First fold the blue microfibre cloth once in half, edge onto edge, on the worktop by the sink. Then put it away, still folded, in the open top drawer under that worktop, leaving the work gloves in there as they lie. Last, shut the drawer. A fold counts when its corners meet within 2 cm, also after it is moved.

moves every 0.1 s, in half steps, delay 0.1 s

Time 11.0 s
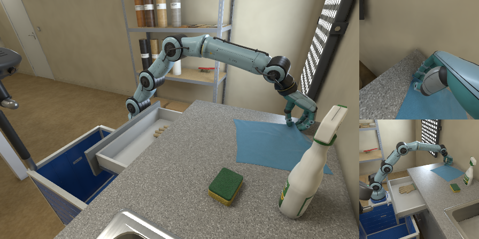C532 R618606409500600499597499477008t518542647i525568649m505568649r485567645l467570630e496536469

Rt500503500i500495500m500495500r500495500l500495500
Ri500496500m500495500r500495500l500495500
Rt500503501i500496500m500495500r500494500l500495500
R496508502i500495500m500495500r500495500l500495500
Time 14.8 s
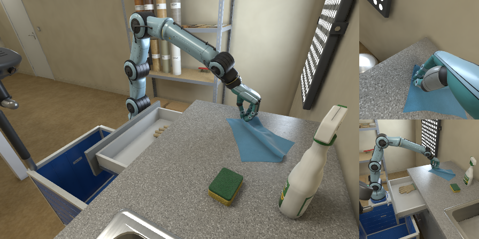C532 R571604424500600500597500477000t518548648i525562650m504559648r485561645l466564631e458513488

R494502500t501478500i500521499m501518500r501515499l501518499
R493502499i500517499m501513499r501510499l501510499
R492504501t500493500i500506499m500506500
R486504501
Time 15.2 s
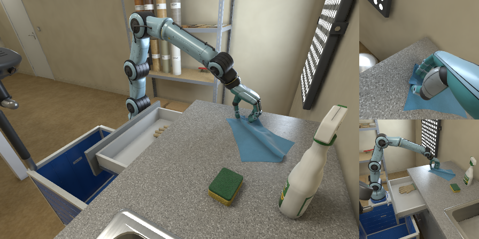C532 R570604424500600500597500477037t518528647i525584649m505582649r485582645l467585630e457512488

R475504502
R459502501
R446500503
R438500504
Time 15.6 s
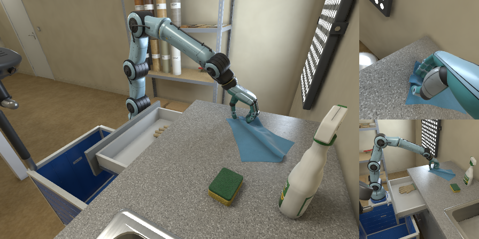C532 R565605424500600500597500477037t518528648i525583649m505583649r485583645l467585630e454511490

R434498503
R434496503
R439482502
R449466500
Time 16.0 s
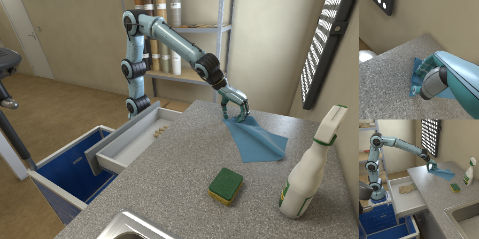C532 R557604425500600500597500477037t518528648i525583649m505583649r485583645l467585630e449510493

R470446492
R494434476500498500500
R532444451500494500500
R568462429500490500500
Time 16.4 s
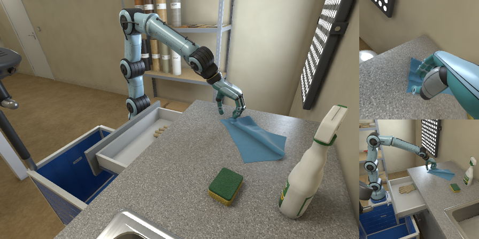C532 R552597423500600500597500478037t518528648i525583649m505583649r485583645l467585630e444509496

R592484413502486501500
R606494404500486500500
R610498399500484500500
R611500398498486499500
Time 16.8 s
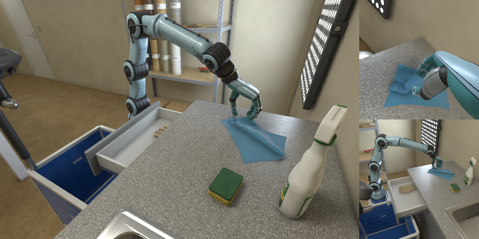C532 R566593410500600500599500484037t518528648i525583649m505583649r485583645l467585630e455512485

R610502399500486500500
R606502401498486499500
R598502410500486497500
R584504422500488497500
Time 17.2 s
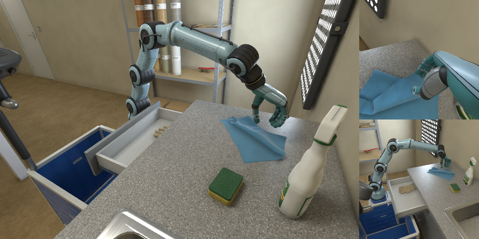C532 R583593395499600500600501492037t518528648i525583649m505583649r485583645l467585630e472522469

R568502438
R551500454498494499500
R532500470
hold
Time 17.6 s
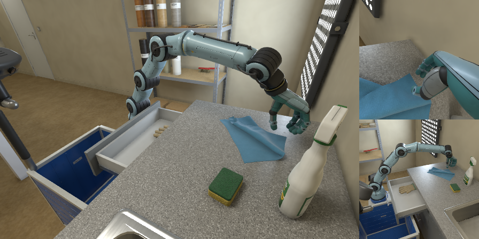C532 R593593386500600500600500497037t518528648i525583649m505583649r485583645l467585630e483533458

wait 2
R500500500
hold
R499502502500498500500
R498508506500494500500
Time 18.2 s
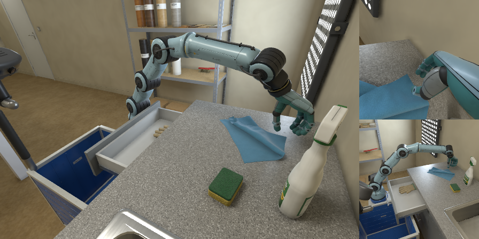C532 R595593384500600500600500497037t518528648i525583649m505583649r485583645l467585630e485536456

R496516510500486500500
R493526517500478500500
R491534522501472498500
R490538523500470500500
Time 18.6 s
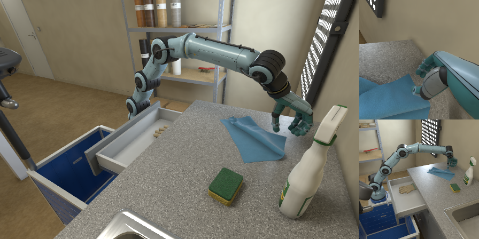C532 R594595385500600499600500503037t518528648i525583649m505583649r485583645l467585630e485536455

R491538522502472501500
R493536517502478501500
R495536512
R496536507
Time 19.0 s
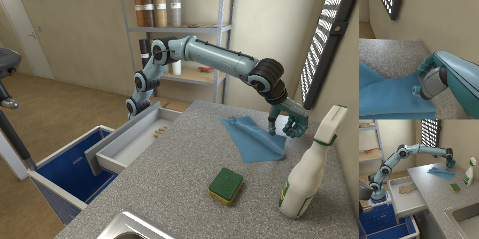C532 R593601389500600500598500518037t518528648i525583649m505583649r485583645l467585630e486537454

R497536503
R499526502
hold
hold
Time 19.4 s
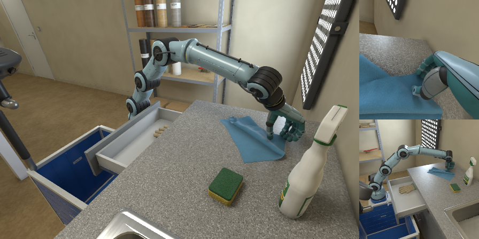C532 R593606390500600500598500521037t518528648i525583649m505582649r485583645l467585630e486537454

hold
R496510499t500503500i500498500m500497500r500496500l500496500
R493510499t500505500i500496500m500495500r500495500l500495500
R489510498r500495500l500495500
R489510498t500504500i500496500m500496500r500495500l500494500
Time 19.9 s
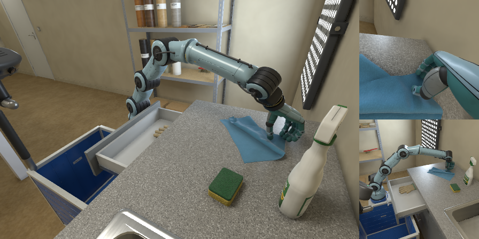C532 R592606389500600500598500521033t518530648i525581649m505580649r485580645l467582630e486537454

R489510498t500504500i500497500m500496500r500495500l500494500
R487510497i500497500m500496500r500495500l501494500
R487510497t500503500i500497500m500496500r500495500l501494500
R487510497t500503500i500497500m500496500r500495500l500494500
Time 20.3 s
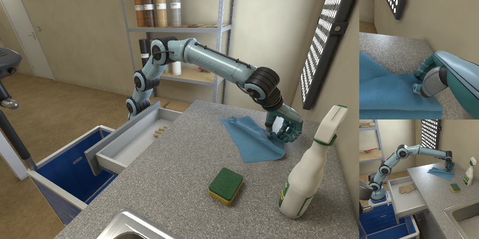C532 R591606389500600500598500521022t518536648i525577649m505574649r485574645l467575630e485536454

R487510497i500497501m500496501r500495500l500495500
R487510497t500502501i500497501m500496501r500495500l500495500
Rt500502500i500496500m500495500r500495500l500494500
Rt500504500i500494500m500495500r500495500l500494500
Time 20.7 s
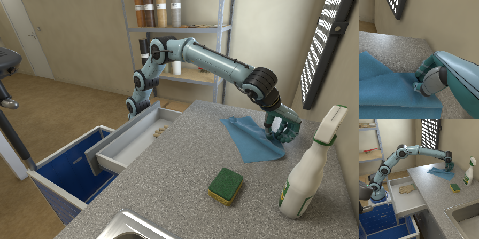C532 R589606389500600500598500521015t518539648i525573649m505570649r485568645l467568630e484536454

R496510499t500504500i500495500m500495500r500495500l500494500
R496508499t500504500i500496500m500495500r500495500
R493500499t500504500i500495500m500495500r500494500
R490488496t500504500i500496500m500495500
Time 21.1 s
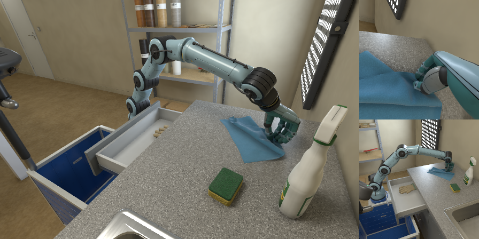C532 R588606389500600500598500521003t518544648i525566649m505562649r485561645l467561630e483535454

R487474497t500504500i500496500m500495500
R486462495t500505500i500495500
R486458498t500505500i500495500
R489466498t500506500i500494499
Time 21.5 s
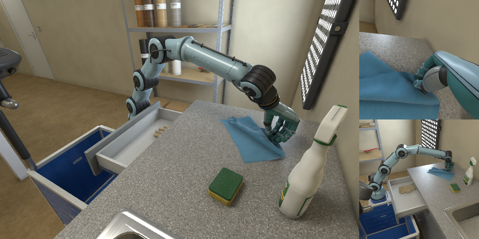C532 R587603388500600500598500520000t518546648i525563650m505558650r485557645l467560630e482535455

R493478499t500504499i500496499
R496488499t501519493i499489496m501495497
Rt503533486i498481492m501491495
Rt505542479i497476489m501488493
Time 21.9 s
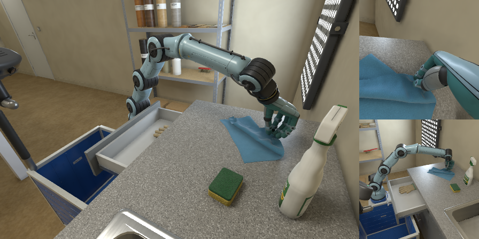C532 R585599388500600500598500521000t518546649i525561650m505558650r485557645l467560630e481534455

hold
hold
Rm503491495
hold
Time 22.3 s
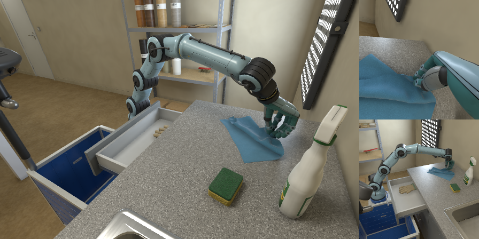C532 R585599388500600500598500521000t518548648i526561650m503556648r485557645l467560630e481534455

R496498499498496499500
R490494494495490496500
R479490487492482493500
R470486479489474491500
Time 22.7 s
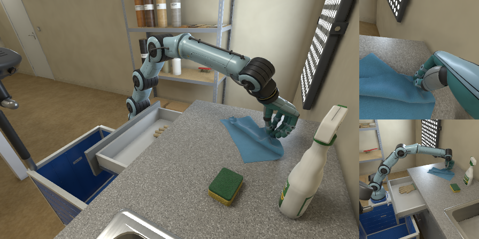C532 R585598387501600499597500523000t518548648i527561650m504556649r485557645l467560630e481534455

R463486473488466489500
R457484470485460487500
R453486466482456487500
R448488465481454488500
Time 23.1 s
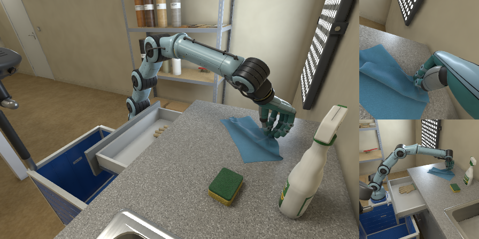C532 R579596383507599493592496540000t518548648i527561650m504557649r485557645l467560630e478533453

R447496464480454490500
R447504464480456493500
R450510469481462494500
R460514476484468494500
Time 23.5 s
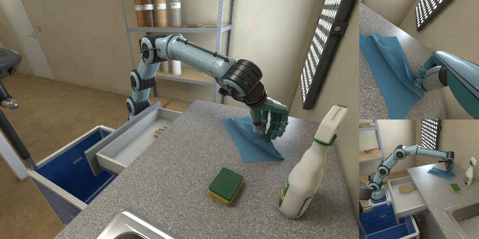C532 R572595377516598484579497561000t518548648i527561650m504557649r485557645l467560630e475534450

R465520482487474497500
R469526484489480498500
R469532486490484499500
R471534488493488499500
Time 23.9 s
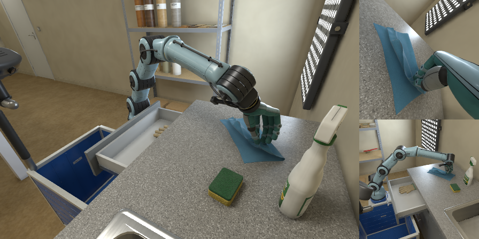C532 R567599374520596480570500572000t518548648i527561650m504557649r485557645l467560630e473534448

R478530491494490500500
hold
hold
hold
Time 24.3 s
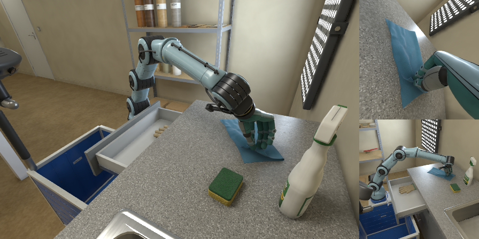C532 R563603373522595478566502575000t517549648i527561650m504557649r485557645l467560630e472534448

hold
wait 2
R498500499t505536482i496479491m502492495r500502500l500501500
R497500497t503518491i498493496m501503498r499509500l499507500
R495498496t501495498i499510499m500511499r500517500l499515500
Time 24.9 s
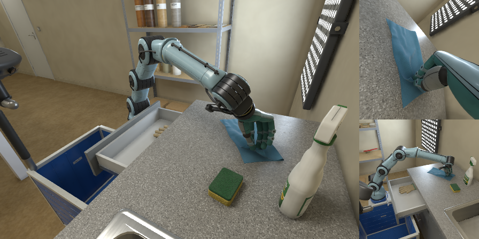C532 R563603372521595478566503575000t518549648i527561650m505557649r485558645l467561630e472534447

R495494496t500484500i499517500m500516500r500521501l501515500
R495490496t501482501i498519500m500517501r501513500l501513500
R495486496i499513499m500513501r500507500l501509500
R498482499t500495500i499504499m500506500
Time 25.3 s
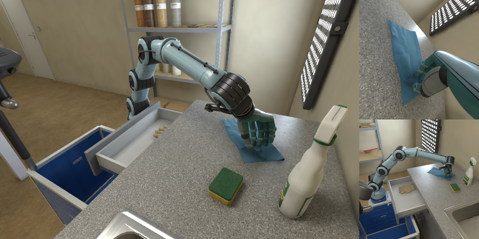C532 R563602372521595478566503575025t518534648i525578650m505575649r485578645l467578630e472534447

R502478501t499500500i500499499
R506476508t500501500
R511476512
R517478517
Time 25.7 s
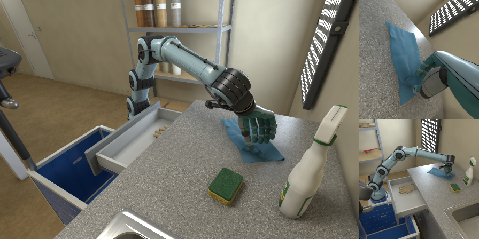C532 R563599372521595478566502575029t518532648i525579649m505579649r485580645l467582630e472534447

R520484520
R517490520
R514494518
R509496511
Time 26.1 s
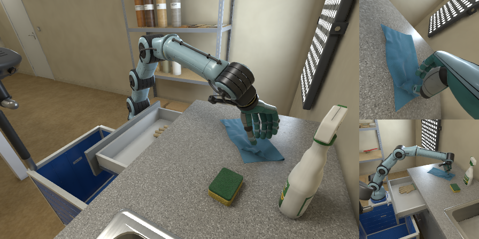C532 R566597375521595478566503575029t518533648i525579649m505579649r485580645l467582630e472533449

hold
R503500503
hold
hold
R514500512503502503500t500503500i500498500m500498500r500495500l500496500
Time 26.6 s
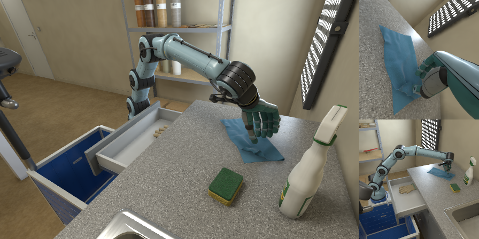C532 R567597376521595478566503575029t518533648i525579649m505579649r485580645l467582630e473533450

R528502522505502507500t500504500i500497500m500496500r500494500l500495500
R537514527508502509500t500504500i500496500r500494500l500494500
R536528526t500504500i500496500m500496500
R522538517506500505500t500503500i500496500m500497500
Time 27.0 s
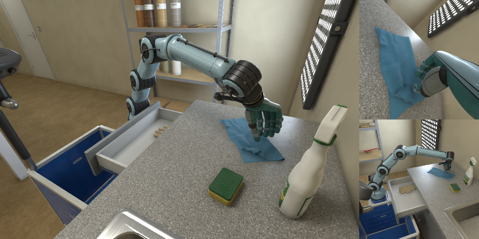C532 R570597379518596480567503575021t518536648i525575649m505575649r485574645l467576630e475534450

R512542511503500503500t501507498i500497499m500499500
R505542504t499500500i500500501
R502538501t500503499i500499500m500499500
R499528502t501511497i500494498m500497499
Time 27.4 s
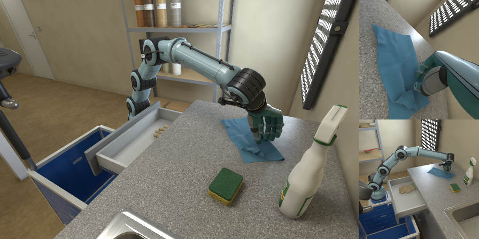C532 R572604381516597482567503575015t518541647i525573649m505574649r485573645l467575630e477536449

Rt500498501i500499500m500501501
Rt500503499i500497500m500499500r500496500l500496500
R500506500t500507497i500495499m500498499r500495500l500495500
Rt500496501i501505501m500499500r500501500l500501500
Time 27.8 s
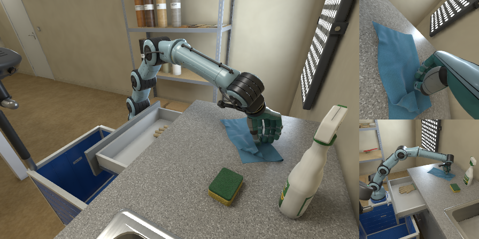C532 R572606381517597482567502575008t518544646i524568648m505572649r485571645l467573630e477536449

Ri501507502
Rt499491503i501510503
Ri501510503
Rt500497500i501512503m500503500r500502500l500502500
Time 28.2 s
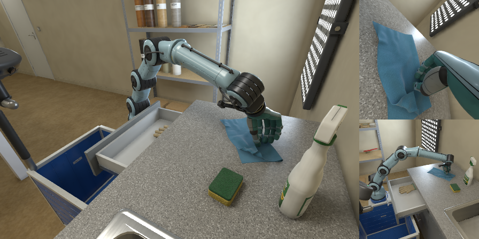C532 R572606381517597482567502575012t518540648i525568648m505572649r485573645l467575630e477536449

R498506496t500494500i500517502m500506500r500506499l500506500
R497508495t500491500i500521502m500509500r500509499l500509500
R495508493t500489500i500524501m500511500r500511500l500511500
R495508493t500488500i500524500m500511500r500511500l500511500
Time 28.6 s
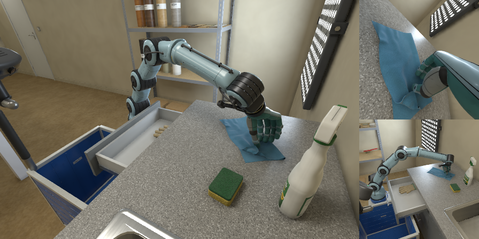C532 R572605381517597482567502575029t518533648i525581649m505579649r485580644l467583630e477536449

R495510493t500488500i501524499m500511500r500511500l500511500
R494510495t500488500i501522498m500511500r500511500l500510500
R494508495t500489500i501519497m500511500r500511500l501508500
R494508495t500489500i501516498m500511500r500511500l501511499
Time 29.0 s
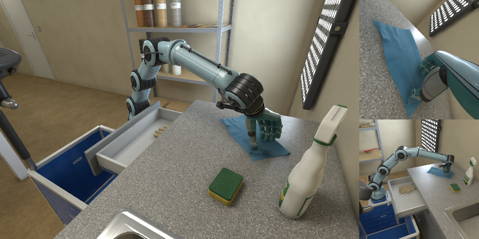C532 R571606380517597482567502575064t518518648i524607648m505593649r485594645l467596630e477536449

R495506493t500489500i501513498m500511500r500511500l500510499
R495504493t500488500i501511499m500511500r500511500l500510498
R495502493t500486500i501510499m500511500r500511500l500508497
R492502493t501482499i501509500m500511500r500511500l500509496
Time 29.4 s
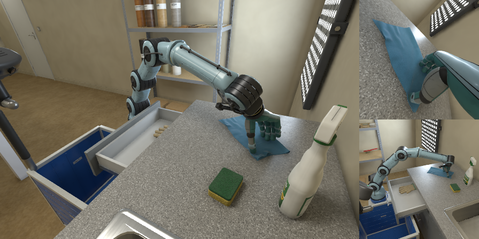C532 R570606379517597482567502575090t517507648i525623646m505607649r485608645l467609629e477536448

R492502493t501479498i501508500m500514500r500511500l500510496
R492502493t501484497i500503500m500517499r500509500l500508496
R494502495t500495499m500515499r500508500l500506497
R492500493t500502500i500496501m500511499
